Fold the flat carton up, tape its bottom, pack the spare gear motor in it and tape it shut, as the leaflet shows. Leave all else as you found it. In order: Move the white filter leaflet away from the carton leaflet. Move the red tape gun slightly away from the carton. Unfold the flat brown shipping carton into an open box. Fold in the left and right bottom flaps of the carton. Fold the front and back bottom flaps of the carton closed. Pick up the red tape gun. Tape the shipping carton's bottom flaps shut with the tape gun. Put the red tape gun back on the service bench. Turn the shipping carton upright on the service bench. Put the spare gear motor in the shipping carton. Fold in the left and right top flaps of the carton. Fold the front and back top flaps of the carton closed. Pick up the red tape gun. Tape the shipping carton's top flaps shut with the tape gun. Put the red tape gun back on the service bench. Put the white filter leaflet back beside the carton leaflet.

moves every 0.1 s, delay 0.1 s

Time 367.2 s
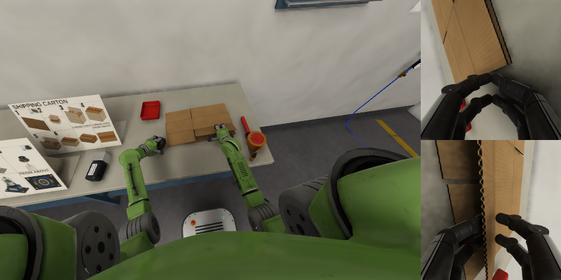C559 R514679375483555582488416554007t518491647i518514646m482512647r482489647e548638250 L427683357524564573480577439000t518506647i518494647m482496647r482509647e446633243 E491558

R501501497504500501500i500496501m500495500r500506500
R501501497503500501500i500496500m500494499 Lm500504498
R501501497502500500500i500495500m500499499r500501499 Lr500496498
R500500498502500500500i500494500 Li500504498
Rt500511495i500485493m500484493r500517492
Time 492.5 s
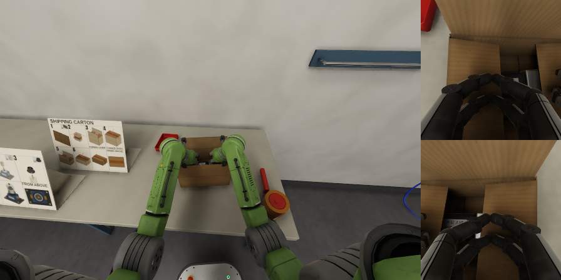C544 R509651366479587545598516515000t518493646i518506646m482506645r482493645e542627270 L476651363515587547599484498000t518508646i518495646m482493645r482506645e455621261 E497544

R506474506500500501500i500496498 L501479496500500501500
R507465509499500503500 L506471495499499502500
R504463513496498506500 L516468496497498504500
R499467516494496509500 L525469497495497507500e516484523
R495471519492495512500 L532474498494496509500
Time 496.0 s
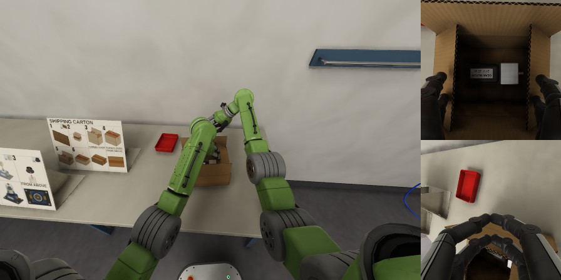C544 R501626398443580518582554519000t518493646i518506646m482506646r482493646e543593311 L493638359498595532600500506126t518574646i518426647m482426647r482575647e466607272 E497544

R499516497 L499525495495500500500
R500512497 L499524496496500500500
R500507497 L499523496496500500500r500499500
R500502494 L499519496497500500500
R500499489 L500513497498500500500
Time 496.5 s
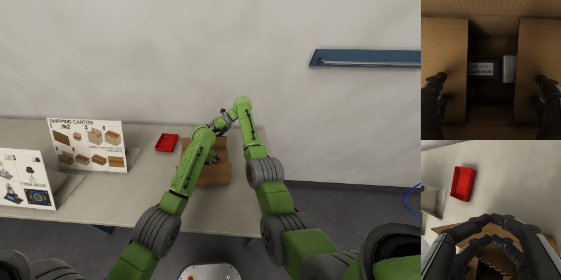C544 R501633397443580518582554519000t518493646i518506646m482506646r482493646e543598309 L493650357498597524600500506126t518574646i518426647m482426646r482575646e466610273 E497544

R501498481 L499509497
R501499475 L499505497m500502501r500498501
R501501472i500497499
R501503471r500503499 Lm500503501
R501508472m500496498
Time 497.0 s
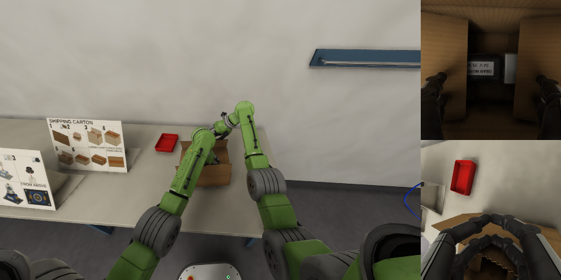C544 R501633388443580519582554520000t518493646i518506646m482507646r482494646e544604301 L493653356499598522600500506126t518574646i518426647m482424646r482576646e466610273 E497544

R500513474 Lr500497501
R499519477r500503499 Lm500504502r500497502
R499523480m500495498 Lr500496502
R499525484
R500525488r500503499 Lm500504502
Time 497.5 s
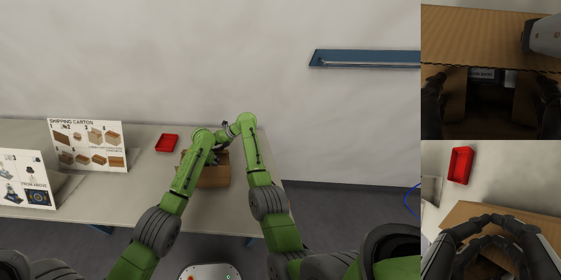C544 R502641376443580519582554520000t518493646i518506646m482506646r482494646e545613290 L493653357499598522600500506126t518574646i518426647m482425646r482575646e466610274 E497544

R500520493 Lm500505502
R499516495
Rm500501501 Lr500495502
R498509497r500506497 Lt502501500
Rm500503502
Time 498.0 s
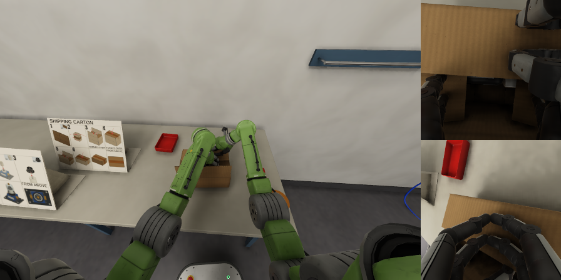C544 R502646374442580519582554520000t518493646i518506646m482501643r482490647e545615288 L493653357498598522600501505126t517573647i518426647m482425646r482575646e466611274 E497544

Lm500506502
L499499500t502498500i500502500m500506501r500494501
L499493501502499499500t501492499i500508499m500510500r500490500
Rm500504502r500506498 L499484503504499499500t501489500i500511500m500512500r500488500
L498470505507499499500t501490499i500510499m500512500r500488500
L498459506509498499500t502493499i500504499m500505500r500495500
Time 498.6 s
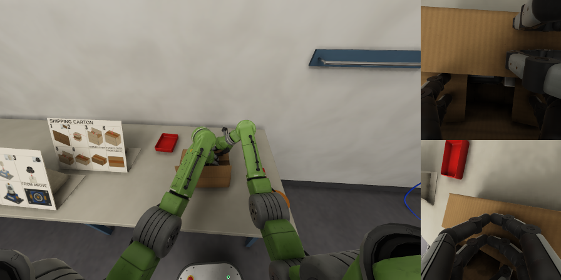C544 R502646374443580519582554520000t518493646i518506646m482501643r482489647e545615288 L493651357498597523600501505115t517565647i518435647m482433646r482567646e466610273 E497544

Rt500503499i500496498m500505502r500506497 L497451505511498499500t503495500i500504500m500505500r500495500
L495453499511499500500t501499502i500511502m500512502r500488502
L490456486512499500500t500484502i500535499m500536499r500464499
L485461474513499500500t500502499i500500499m500500499r500500499
Rr500505498 L483470463513499500500t501502498m500489499r500511499
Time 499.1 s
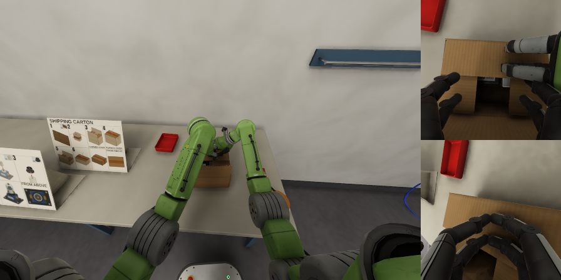C544 R502646374443580517582554519000t518493646i518506646m482502643r482490647e545615288 L491630356497592540600501505088t517556648i518452648m482453648r482547648e465607268 E497544

L486481456512499500500i500482499
Rt500502499 L492490452509499500500
L497498454506499501500
L500508464504499501500
L500517478
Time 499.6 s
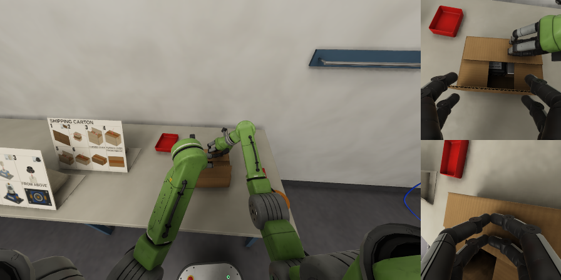C544 R502647374443580518582554520000t518493646i518506646m482502643r482490646e545616288 L486621336497582557600500506099t518558647i518443647m482442647r482558647e457616247 E497544

L500526491501500500500
L500529500
L500524503
L499516503
L499507505499500500500
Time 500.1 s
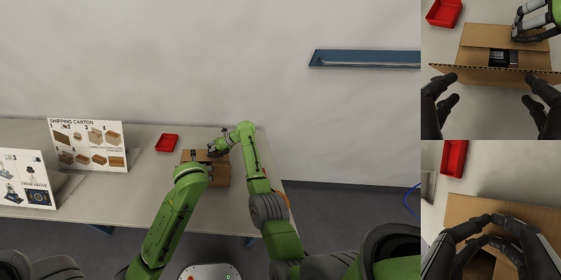C544 R502647374443580518582554520000t518493646i518506646m482502643r482490646e545616288 L486633332497581559600500506099t518558647i518442647m482442647r482558647e453622239 E497544

L499501509498500500500
Rr500504498 L499499518496500500500
L499499526495500500500
Ri500497499m500503501 L498502530494499500500t501500500
L498505531493499499500
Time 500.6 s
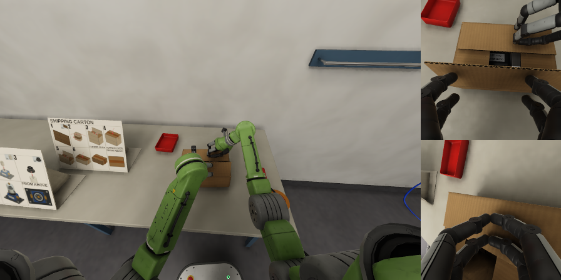C544 R502647374443580518582554520000t518493646i518506646m482503643r482490646e545616289 L486635339497584554600500505100t517558646i518442647m482442647r482558647e456620247 E497544

L498510529493499499500t502499501
L498515526493499499500t502499501
L498519521493499500500t502498501
L498519517493499500500
L499518512493499500500
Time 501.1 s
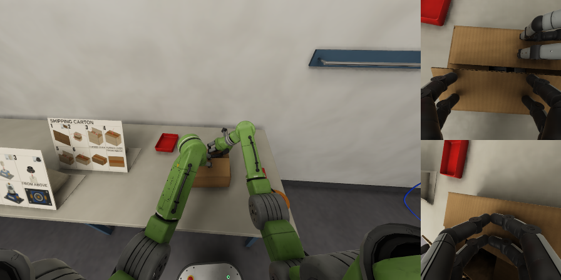C544 R502647374443580518582554519000t518493646i518506646m482503643r482490646e545616288 L485642353498591542600500505101t519560647i518442647m482442647r482558647e461616263 E497544

L499517508494499500500t500499500r500499500
L499513506496499501500
L500510504498499500500r500498500
L500506501499499500500t499501500m500501500
Lr500497501
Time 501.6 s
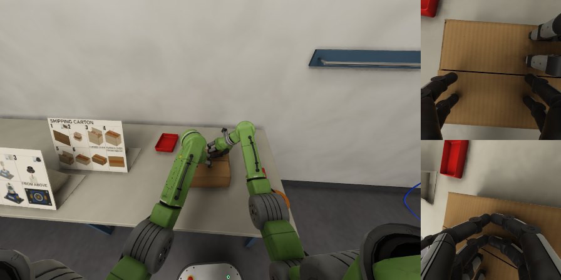C544 R502647374443580518582554519000t518493646i518506646m482503643r482490646e545616288 L484647356498594534600500506099t519557647i518442647m482441647r482559646e461615267 E497544

hold
L500503499
L500502499
R500497501 L500498498m500502500r500497501
R500491503m500504502r500503499 L500492496
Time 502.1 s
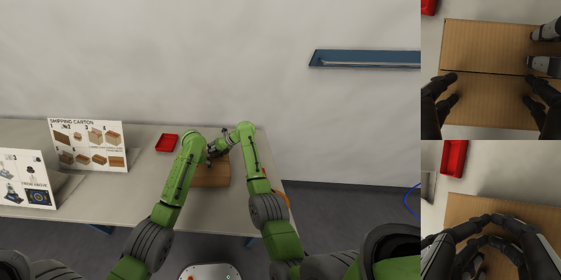C544 R502647374443580518582554519000t518493646i518506646m482503643r482490646e545616288 L484646356498594533600500506100t518558647i518442647m482441646r482559646e461614267 E497544

R501480507t500494500i500505500m500511503r500496500 L499483493r500496500
R503470510t500479501i500521501m500525504r500481501 L498474489e501495500
R506462512t500470501i500531501m500533503r500472501 L496465486m500499500e501496502
R508460513t500476500m500529501 L494461485r500500501e501496504
R516463512499500498500e502482512 L490463486501502500500r500502500e498493501
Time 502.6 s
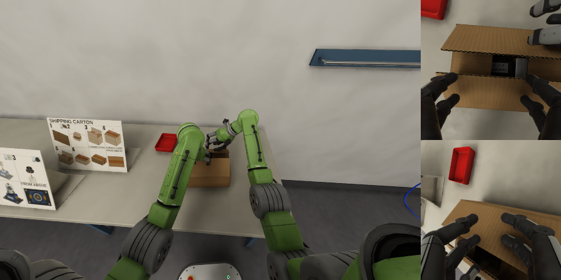C544 R504634378443580518582554519043t518469647i518528648m482528647r482470647e545609292 L483635351498594534600500506100t518559647i518442647m482442646r482556646e461612266 E497544

R525470509498501495500t500497500m500506500r500496500e503489512 L485469488502505500500e494491496
R538480505497502492500i500501499m500500501 L479478492503510499500
R547487502496502489500t500501500m500498500 L474485496505513498500
R552491499495502488500t500501500i500499500m500498500 L471492499506516498500
R553493498495502487500t500501500m500498500r500501499e513470505 L470494500507517498500e491507497
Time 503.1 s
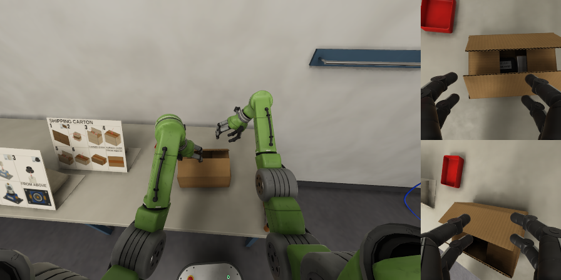C544 R521622382453587516588545515058t518463647i518537647m482538647r482463647e549599300 L474622348506592540600498491100t518559647i518442647m482442646r482558647e457610263 E497544

R554494498495503487500t500501500i500499500e513472505 L469495501507517497500e485512498
R554494498495503487500t500501500e513477507 L469495501508516497500e485510498
R554495497495503486500t500501500m500499500r500501500e513483509 L469496501508516498500e485508500
R554493498495502486500e513482510 L469494502508517498500
R554494498495502487500e513485511 L469495502507517498500
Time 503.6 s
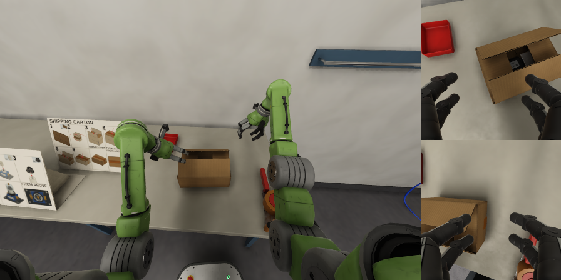C544 R550620381474596509597525507056t518464647i518536647m482536647r482464646e556587303 L459620349523585547592497461100t518559647i518442647m482442646r482558647e450616261 E497544

R554494498495503487500 L469494502507517497500
R552494498495503487500 L471495501507516498500
R548494498496502488500 L473495501507515498500
R537495498497502490500 L479496501505511498500
R525497498498501493500 L486497500503507499500
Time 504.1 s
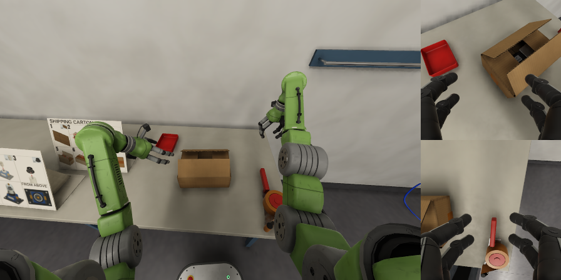C544 R579618380496600501600504501056t518464647i518536647m482536647r482465647e565579308 L444618351541577548576499435100t518559647i518442647m482442646r482558647e440615263 E497544

R512498498 L493499499502503500500
L497500498501501500500
hold
L500499499
hold
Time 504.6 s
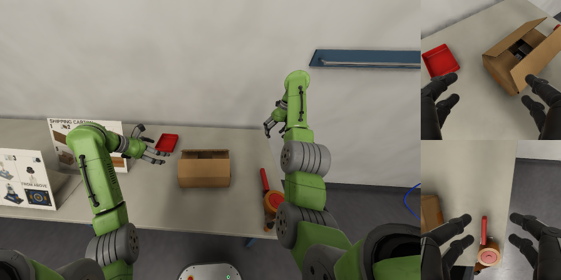C544 R582617380499600500600501501056t518464647i518536647m482536647r482465647e565578308 L442617351543577548574500433100t518559647i518442647m482442646r482558647e439615264 E497544

hold
R499500499 L500500499
R499500499 L501500499
hold
hold
hold
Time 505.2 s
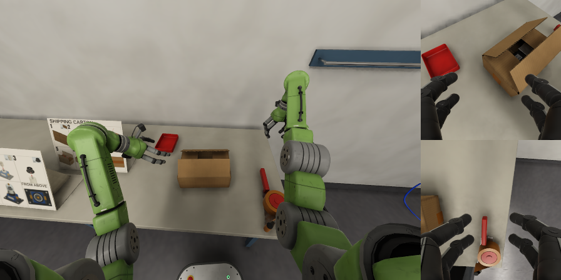C544 R582618380499600500600501501056t518464647i518536647m482536647r482465647e565579309 L442618351543577548574500433100t518559647i518442647m482442646r482558647e439615264 E497544

B497502499
B487507497
B473515493
B460522490
B452527488
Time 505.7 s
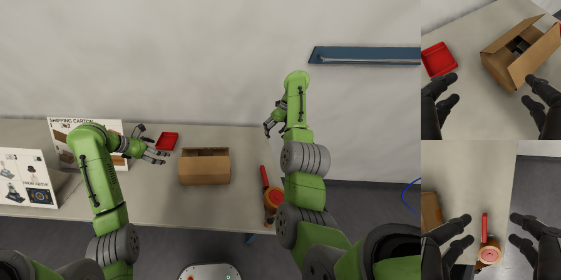C545 R581619379499600499600501501056t518464647i518536647m482536647r482465647e564578305 L442618349543577547574500433100t518559647i518442647m482442646r482558647e438615260 E497544

B448529487
B451528487
B459523489
B472516493
B486507497
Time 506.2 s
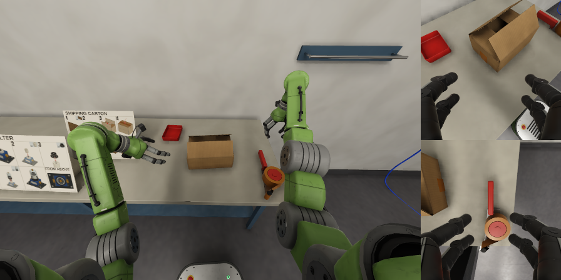C544 R582617382500600500600500501056t518464647i518536647m482536647r482465647e567579314 L442617352543576548574500433100t518559647i518442647m482442646r482558647e441615268 E497544

hold
hold
L502500501
hold
hold
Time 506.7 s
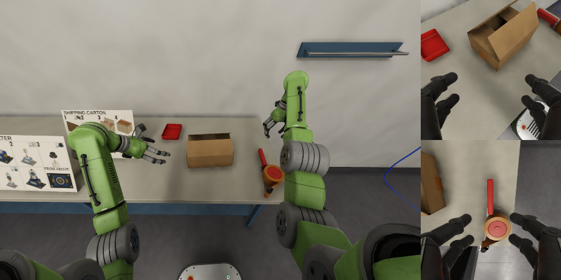C545 R581618380499600500600501501056t518464647i518536647m482536647r482465647e564579307 L442618351543577547574500433100t518559647i518442647m482442646r482558647e438615262 E497544

hold
hold
hold
hold
hold
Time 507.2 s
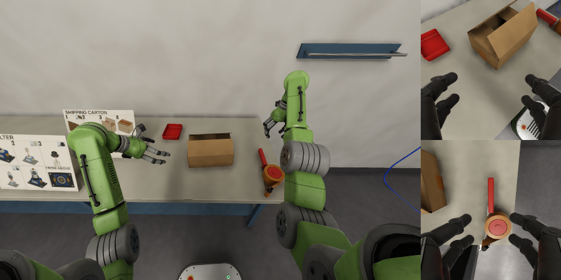C544 R582618380499600500600501501056t518464647i518536647m482536647r482465647e565579309 L442618351543577548574500433100t518559647i518442647m482442646r482558647e439615264 E497544

hold
hold
hold
hold
hold
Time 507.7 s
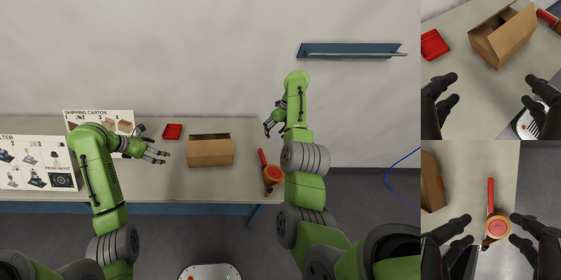C544 R582618380499600500600501501056t518464647i518536647m482536647r482465647e565579309 L442617351543577548574500433100t518559647i518442647m482442646r482558647e439615264 E497544

R500506499
R500513499
R499525498
R499535498
R499544498
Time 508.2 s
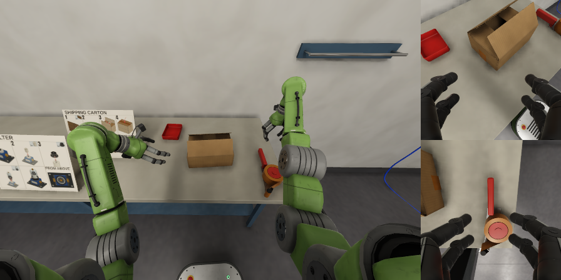C544 R582625380499600500600501501056t518464647i518536647m482536647r482465647e565583308 L442618351543577548574500433100t518559647i518442647m482442646r482558647e439615264 E497544

R500546499
R499547500
R500545499501500499500
R499540499
R499533499
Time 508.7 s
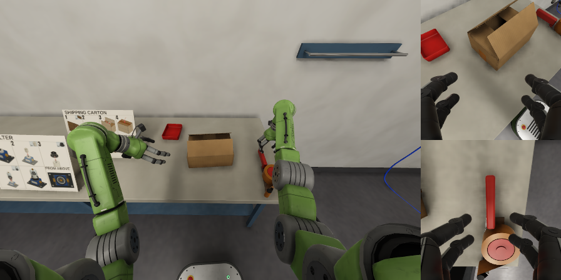C544 R582649380500600500600500501056t518464647i518536647m482536647r482465647e565599307 L442618351543577548574500433100t518559647i518442647m482442646r482558647e439615264 E497544

R499523499
R500515498
hold
hold
R500499499
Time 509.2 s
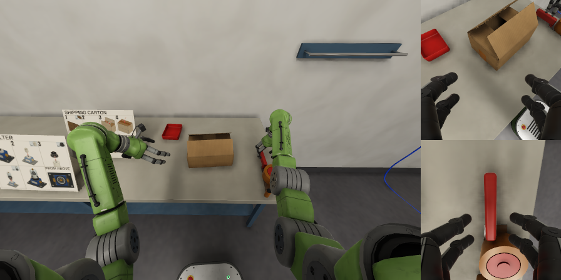C544 R581658380500600500600500501056t518464647i518536647m482536647r482465647e564605305 L442618351543577548574500433100t518559647i518442647m482442646r482558647e439615264 E497544

hold
R500500499
R500502498
R500506498500501500500t500503500i500497500m500497500r500503500
R500512498t500505500i500495500m500495500r500505500
R500516498500501500500t500505500i500495500m500495500r500505500
R500517498500501500500t500505500i500495500m500495500r500505500
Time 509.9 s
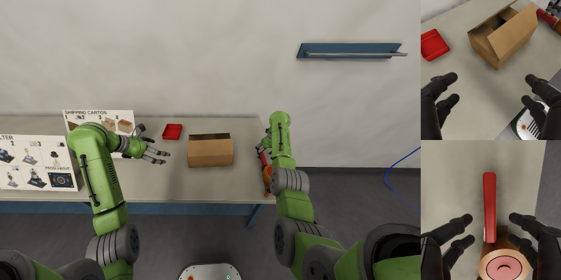C544 R582661380500600500600500500051t518467647i518534647m482534647r482467647e564606305 L442618351543577548574500433100t518559647i518442647m482442646r482558647e439615264 E497544

R500517498t500505500i500495500m500495500r500505500
R500516498t500505500i500495500m500495500r500505500
R500514498t500505500i500495500m500495500r500505500
R499510499t500505500i500495500m500495500r500505500
R499507499t500505500i500495500m500495500r500505500
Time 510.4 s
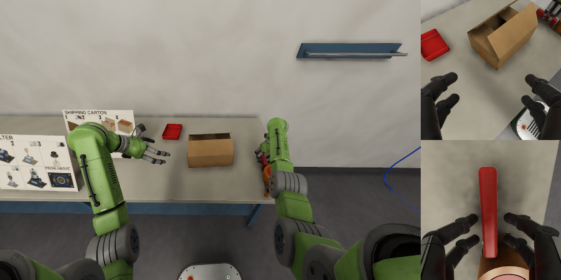C544 R582671380500600500600500499034t518475647i518526647m482526647r482475647e564610305 L442618351543577548574500433100t518559647i518442647m482442646r482558647e439615264 E497544

Rt500505500i500495500m500495500r500505500
Rt500505500i500495500m500495500r500505500
Rt500505500i500495500m500495500r500505500
Rt500501500i500495500m500495500r500505500
Rt500499500i500495500m500495500r500505500
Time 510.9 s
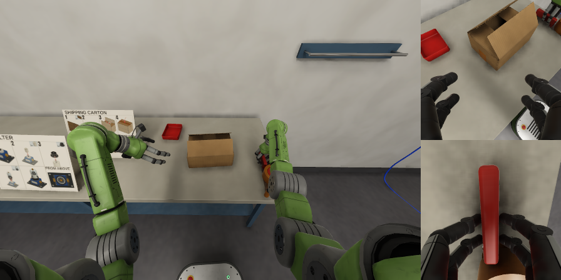C544 R582672380500600500600500500020t518482647i518519647m482519647r482482647e564611305 L442618351543577548574500433100t518559647i518442647m482442646r482558647e439615264 E497544

Rt500507498i500491497m500491497r500509497
Rt500521491i500473486m500473486r500527486
Rt500532482i500458472m500458472r500542472
Rt500534480i500455468m500455468r500546468
Rt500533480r500545469
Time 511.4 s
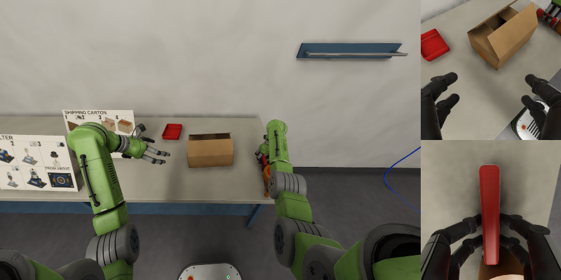C544 R582672380500600500600500499015t518485646i518516646m482516646r482485646e564611304 L442618351543577548574500433100t518559647i518442647m482442646r482558647e439615264 E497544

Rr500544469
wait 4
R500498498
hold
hold
hold
R500494499
R500489499
R500480499
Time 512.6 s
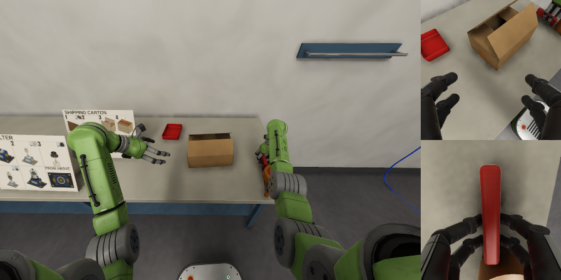C544 R582671380500600500600500500015t518485645i518516646m482516646r482485646e564611304 L442618351543577548574500433100t518559647i518442647m482442646r482558647e439615264 E497544

R500471498
R499459499
R499451498
R500447499500501501500e502475507
R502451500501502502500e504478507
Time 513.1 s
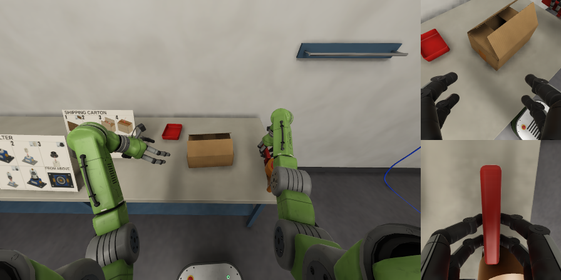C544 R582653380500600502600500499015t518485645i518516646m482516646r482485646e564604304 L442618351543577548574500433100t518559647i518442647m482442646r482558647e439615264 E497544

R504462504505503504500e507485503
R506474507509505506500e509492498
R508485507512506509500e511502492
R509489508514507510500e511507490
R509492509514508510500
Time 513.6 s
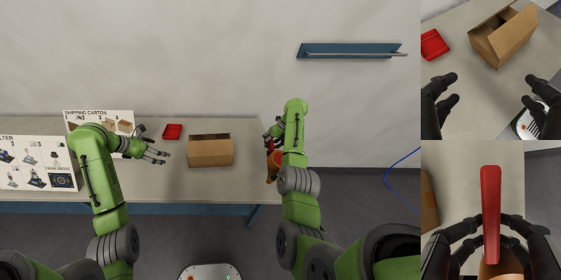C544 R584640384490598518599512493015t518485645i518516646m482516646r482485646e568601302 L442618351543577548574500433100t518559647i518442647m482442646r482558647e439615263 E497544

R508491509514508509500
R508491509514508509500
R508492509515508509500
R508492509515507510500
R508492509515507510500
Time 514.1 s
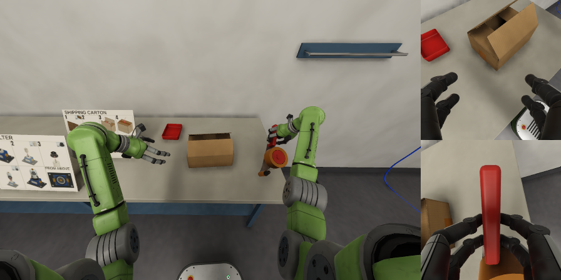C544 R588636390479586546594531485015t518485645i518516646m482516646r482485646e572607295 L442617351543577548574500433100t518559647i518442647m482442646r482558647e439615264 E497544

R508492509515508510500
R507493509515508510500
R507492509515508510500
R507492510515508510500
R507493510515508510500
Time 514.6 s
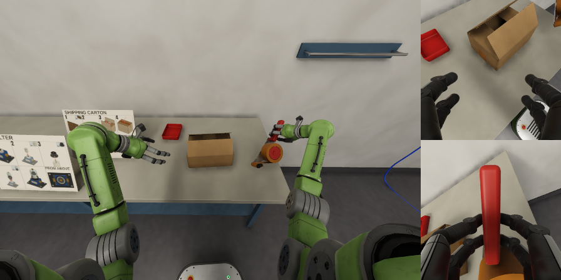C544 R593632397473566571584552484015t518485645i518516646m482516646r482485646e575615289 L442617351543577548574500433100t518559647i518442647m482442646r482558647e439615264 E497544

R507493510515507510500
R507493509515507510500m500455468r500543470
R507492510515508510500
R507493510515508510500
R506493510515508510500
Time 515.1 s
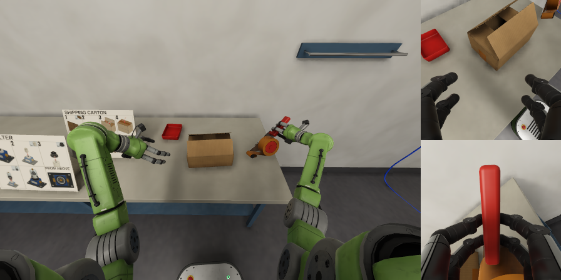C544 R597628403475539588572568490015t518485645i518516646m482516646r482485646e574623284 L442617351543577548574500433100t518559647i518442647m482442646r482558647e439615264 E497544

R506492510516508510500
R505493511516508510500
R505493511515507510500
R505493510514507510500
R504493507511506508500
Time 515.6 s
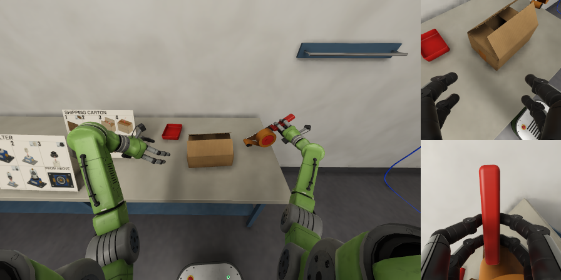C544 R601624410484507598558581503015t518485645i518516646m482516646r482486645e573629282 L442617351543577548574500433100t518559647i518442647m482442646r482558647e439615264 E497544

R502496504507504505500
R500496501504502503500
hold
R499497499
R499498499
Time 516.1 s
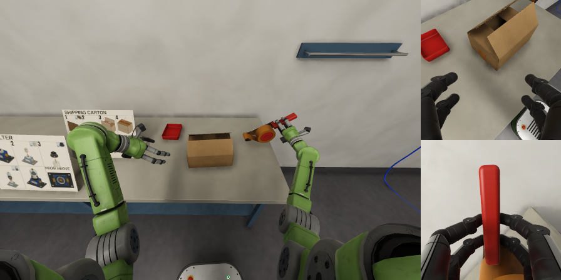C544 R602624411488500599555584507015t518485645i518516646m482516646r482486645e572631282 L442617351543577548574500433100t518559647i518442647m482442646r482558647e439615264 E497544

R499499499 L500499499t500502499i500497500m500497500r500503500
R497505498500500502500 L505500504t500508499i500491500m500492500r500509500
R495511497 L512500512t500511500i500486500m500487500r500514500
R491522497500500503500 L522500523500499500500t500511501i500487500m500487500r500513500
R489528497500500503500r500542471 L531501532500498500500t500507500
R490527497499500503500 L537501537t500504500
